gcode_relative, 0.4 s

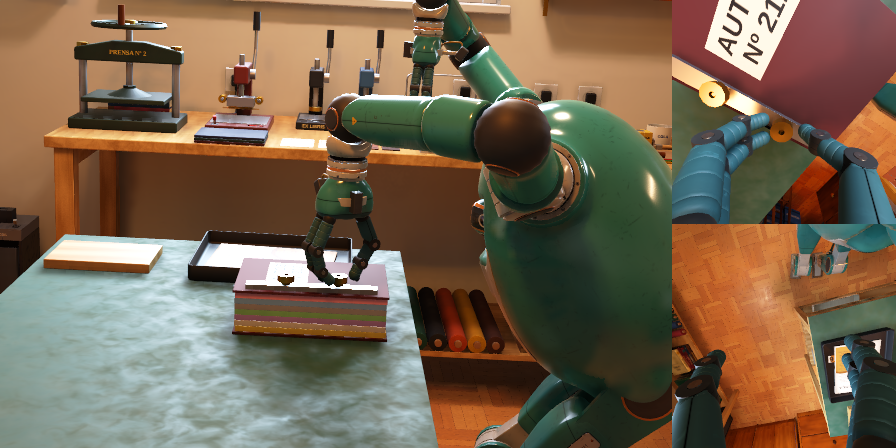R 308 -226 280, 0 0 -100, 0 100 0, 126, tips 0 -75 146, 12 74 147, -12 74 147. L 346 359 101, 1 0 -100, -77 -63 -1, 31, tips 0 25 145, 12 -24 146, -12 -23 146. Base. Camera 79 1731 538, 19 -95 -25, -98 -21 5

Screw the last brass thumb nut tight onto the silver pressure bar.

T2 G91 G1 X1.8 Y-0.1 Z0.0 A-0.6 B0.2 C46.4 S31.3
